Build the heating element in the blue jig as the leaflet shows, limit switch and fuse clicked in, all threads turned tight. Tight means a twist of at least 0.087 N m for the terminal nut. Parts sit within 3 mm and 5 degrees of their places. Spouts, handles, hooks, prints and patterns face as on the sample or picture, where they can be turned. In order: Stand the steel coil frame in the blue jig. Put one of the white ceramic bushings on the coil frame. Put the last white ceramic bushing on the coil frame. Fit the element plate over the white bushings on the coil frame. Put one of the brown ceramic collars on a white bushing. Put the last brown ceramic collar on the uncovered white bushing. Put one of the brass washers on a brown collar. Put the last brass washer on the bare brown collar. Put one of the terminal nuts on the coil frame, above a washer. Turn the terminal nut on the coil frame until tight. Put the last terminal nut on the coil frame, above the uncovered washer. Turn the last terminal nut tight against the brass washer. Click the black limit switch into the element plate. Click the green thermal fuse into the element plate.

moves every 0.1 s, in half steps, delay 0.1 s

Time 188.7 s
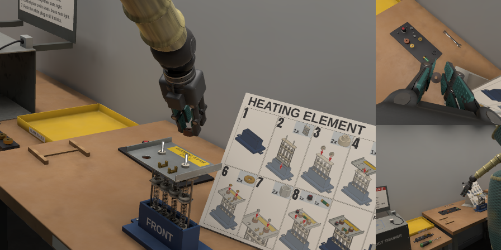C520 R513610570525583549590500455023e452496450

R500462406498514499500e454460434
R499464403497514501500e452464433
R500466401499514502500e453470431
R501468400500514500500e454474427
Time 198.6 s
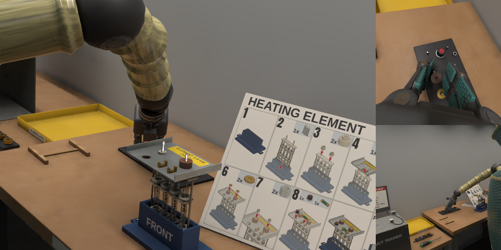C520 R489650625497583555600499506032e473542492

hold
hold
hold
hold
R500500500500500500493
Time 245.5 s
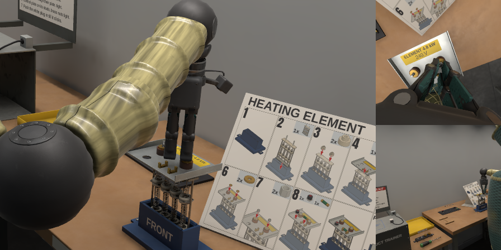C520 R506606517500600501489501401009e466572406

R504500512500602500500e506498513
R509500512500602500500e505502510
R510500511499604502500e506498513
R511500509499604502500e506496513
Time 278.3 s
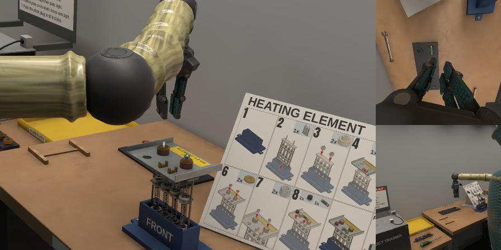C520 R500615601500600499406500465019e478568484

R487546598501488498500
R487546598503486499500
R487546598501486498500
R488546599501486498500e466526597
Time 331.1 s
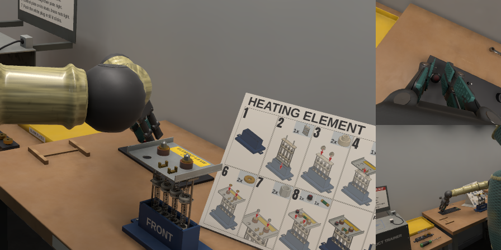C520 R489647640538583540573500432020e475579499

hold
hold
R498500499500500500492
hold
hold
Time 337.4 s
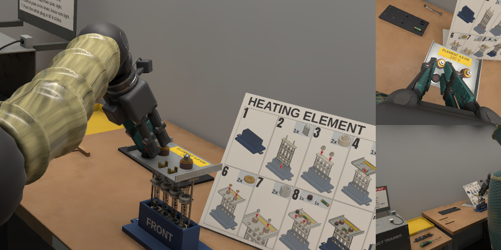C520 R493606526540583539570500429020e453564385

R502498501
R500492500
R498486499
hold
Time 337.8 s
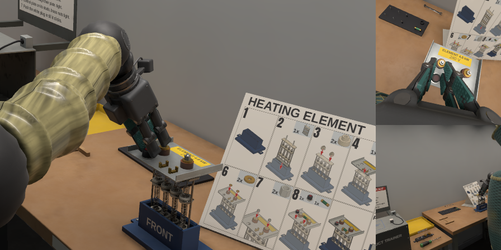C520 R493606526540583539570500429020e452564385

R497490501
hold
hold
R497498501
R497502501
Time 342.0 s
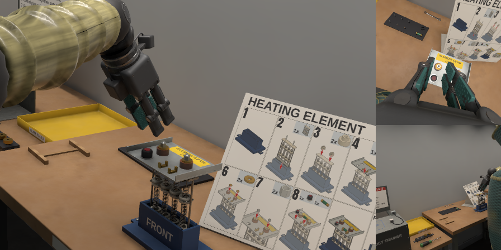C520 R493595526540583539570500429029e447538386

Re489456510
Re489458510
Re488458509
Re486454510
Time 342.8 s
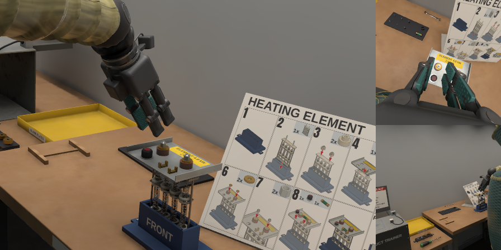C520 R493595526540583539570500429029e441518391

Re482444522
Re480442525
Re481452523
hold
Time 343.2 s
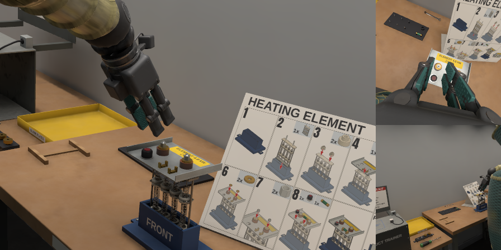C520 R493595526540583539570500429029e437506396

hold
hold
R500500500
hold
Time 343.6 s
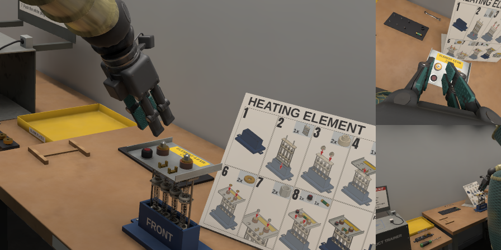C520 R493595526540583539570500429029e437506396

R499498502
R499486502
R500474504500500500503
R506472525500502500503
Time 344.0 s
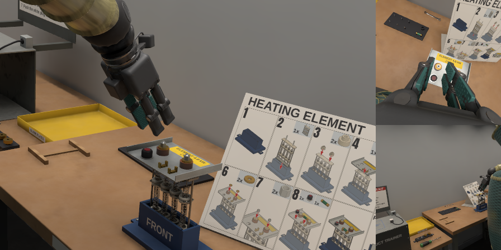C520 R493593526540583539570500429029e436505396

R513480551
R519504575500504500500
R523528592500504500505
R524544597500504500500
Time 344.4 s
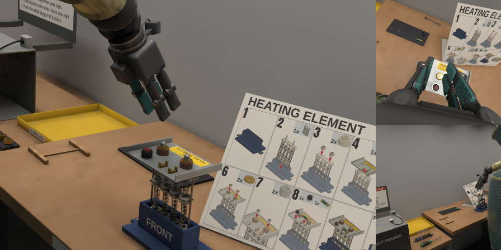C520 R496592538541583538568500427035e442498414

R524548597500504500500
R524550595500504500500
R523554592500504500504
R522558589500504500500
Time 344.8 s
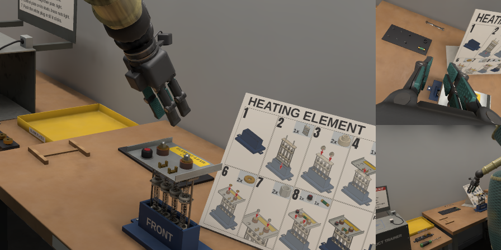C520 R502602559541584536566500425040e451497440

R522562586500506500500
R521566584
R521568584501504498504
R522570582501506498500
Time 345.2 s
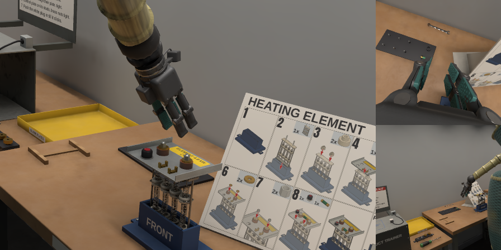C520 R507616578542584534563499423044e459504464

R520570581
R518568570500504500500
R515566556
R509556534501502498500
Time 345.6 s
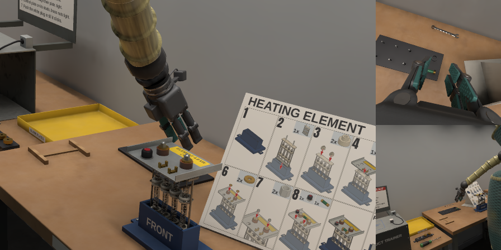C520 R511629593543584532561499421045e462511480

R504544512
R502524501
hold
R500500500
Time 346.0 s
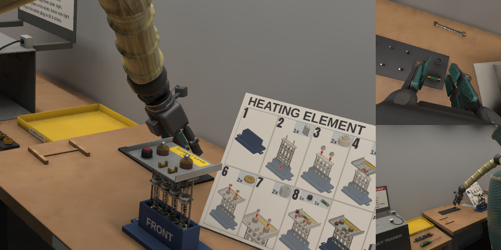C520 R512639597544584532560499420045e465518487

hold
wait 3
R501498498
hold
hold
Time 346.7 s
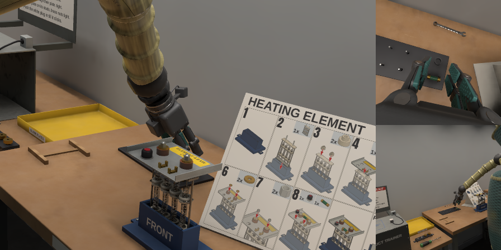C520 R512639597544584532560499420045e465518487

hold
R497514501
R497526501500498500500
R499534502502496501500
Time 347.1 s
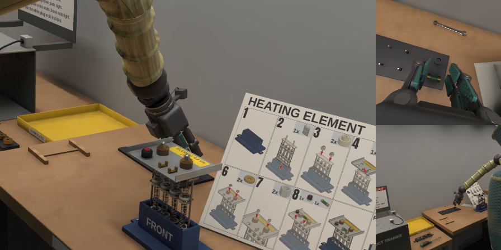C520 R512642597544584532561499420045e465520487

R499532502
R498530499
R498524499
R500516500
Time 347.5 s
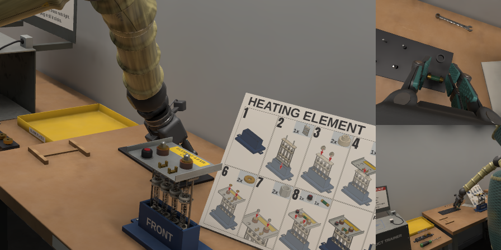C520 R512648597543584534562500421045e467524488

R500510500
R500506500
hold
hold
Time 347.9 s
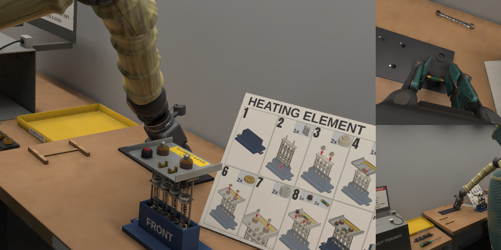C520 R512650597543584534562500421045e468525488

R499498502500500500488
hold
hold
R498500499
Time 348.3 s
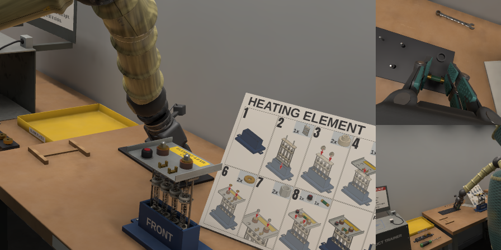C520 R512650597543584534562500421039e467525489

hold
R500500500500500500492
hold
hold
R500484500
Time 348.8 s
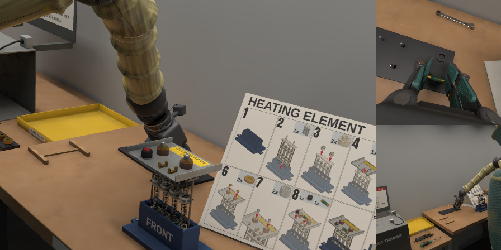C520 R512650597543584534562500421039e467525489

R500468500
R500446493
R501432484
R505426465
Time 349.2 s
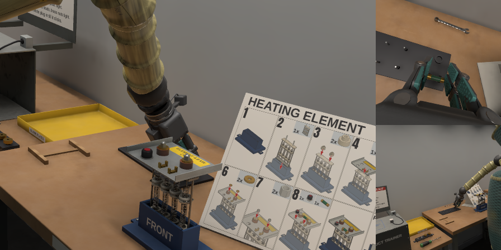C520 R512641596543584534562500421039e466521486

R508426449
R511430434
R510434426
R510436424
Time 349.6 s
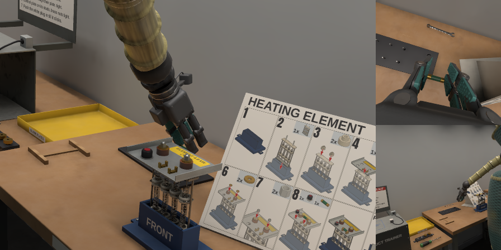C520 R514624582543584534562500421039e462509468

R511436422
R509436421
R507438420
R505444416498498499500e470478408
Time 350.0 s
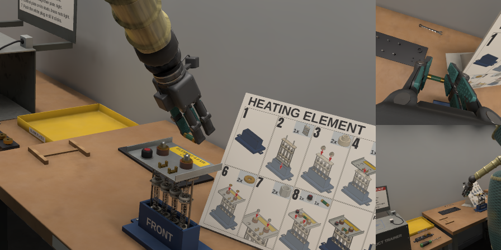C520 R516612567543584534562500421039e458504452

R498450412
R490456409
R485464406
R478474406
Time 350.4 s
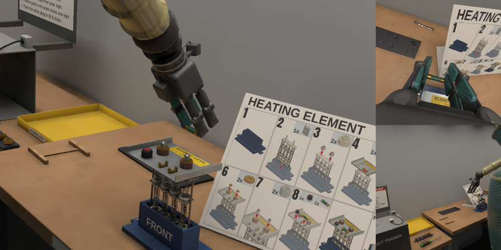C520 R514601545543583535563500422039e449501425

R472480405
R469484406
R469488406
R471492409
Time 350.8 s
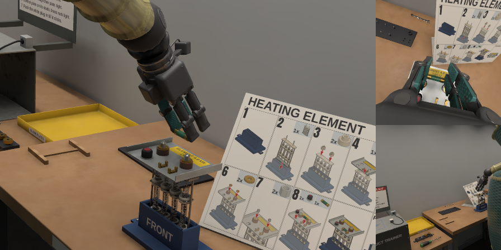C520 R507597524543583535563500422039e440505402

R473498422
R483510452
R493518481
R499516497
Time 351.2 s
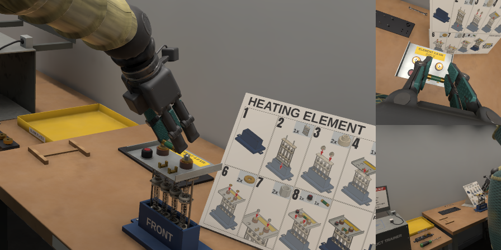C520 R503599513543584535563500422039e435511390

hold
hold
hold
hold
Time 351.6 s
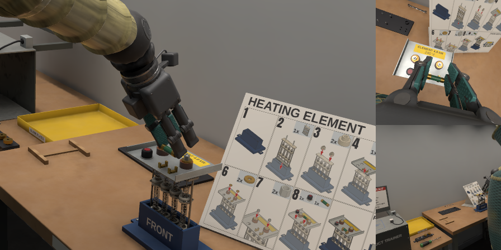C520 R503599513543584534563500422039e435511390

R499510502500498500500
R498518503500496500500
R498520503500496500500
R501518503
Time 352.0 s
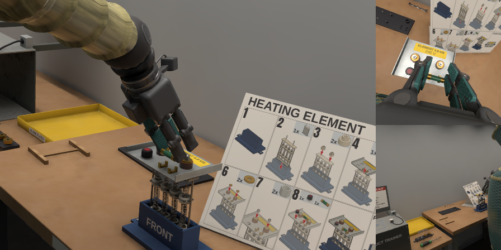C520 R503602513542584535564500423039e436512390

R499516502
R499512502
R499506502
hold
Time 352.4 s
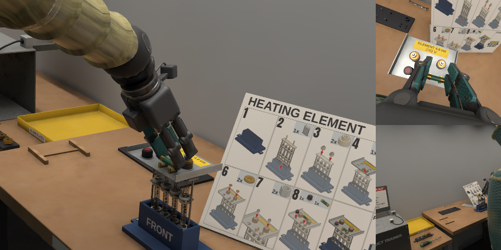C520 R503605514542584535564500424039e437513391

hold
R500506500
R501512503
R501514503
R502518504
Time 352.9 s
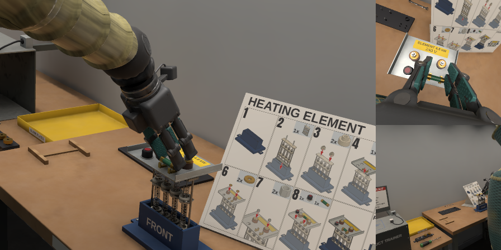C520 R503606514542584535564500424039e438513391

R503520502
R503520502
R505522503
R505518503
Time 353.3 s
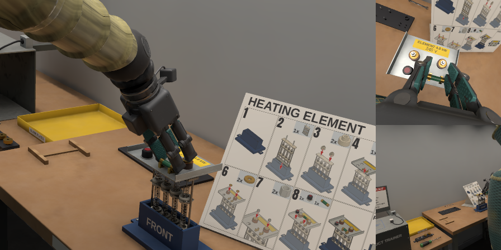C520 R503607514542584535564500423039e438513392

R503510502
R502500501
R500492500
R498484499
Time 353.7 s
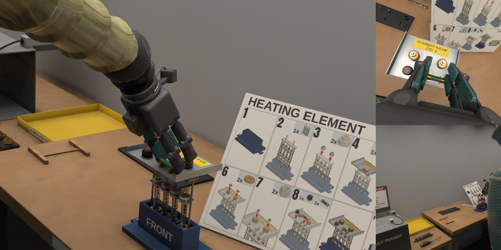C520 R504607514542584535564500424039e438513391

R496484500
R496488500
hold
hold
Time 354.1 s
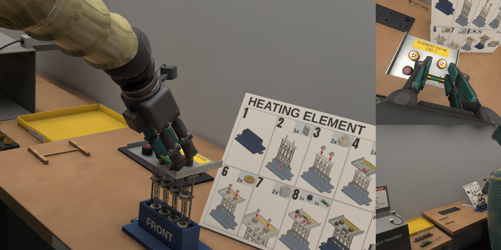C520 R503605514542584535565500424039e437513391

R498500499
R498504499
R500506500
R500506500500500500510
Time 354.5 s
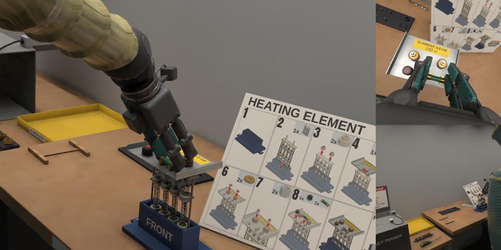C520 R503606514542584535565500424039e438513391

R498502499500500500507
hold
hold
hold
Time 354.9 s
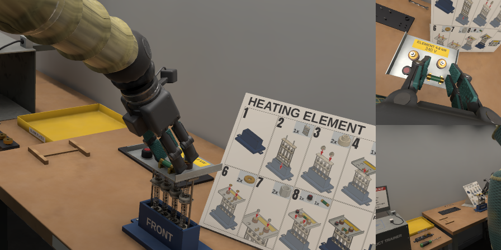C520 R503607513542584536565500424046e437514390

R499488502
R499472502
R499456502
R499444502498500499509
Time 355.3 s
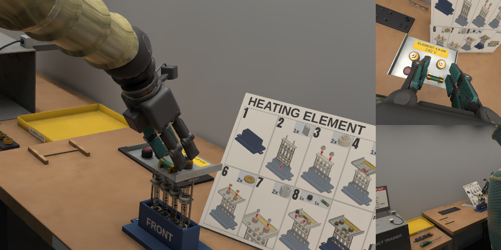C520 R503603513542584536565500424046e436512390

R499434502
R499426502500500500517
R497424501e484500483
R499428502500500500503e498524477
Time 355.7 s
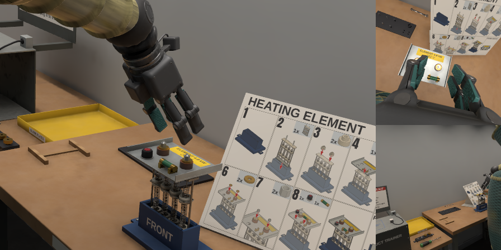C520 R503588514542584535565500424064e432509387

R502444501e506536478
R502464501e511534483
R499482502e508522491
Re502508497
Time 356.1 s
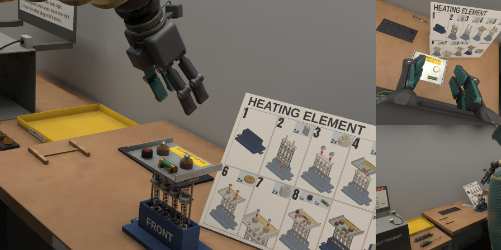C520 R503577514542584535565500424067e433516384

hold
hold
hold
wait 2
R498500503
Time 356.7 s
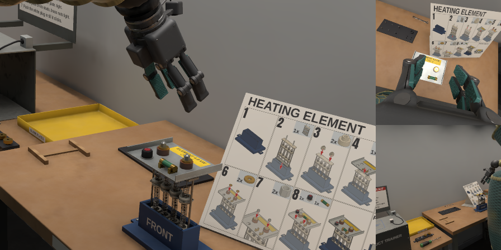C520 R503577514542584535565500424067e433516384

hold
hold
hold
hold
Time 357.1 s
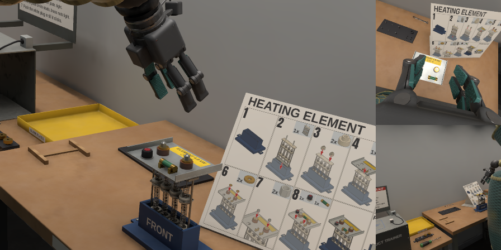C520 R503577514542584535565500424067e433516384

hold
hold
hold
hold
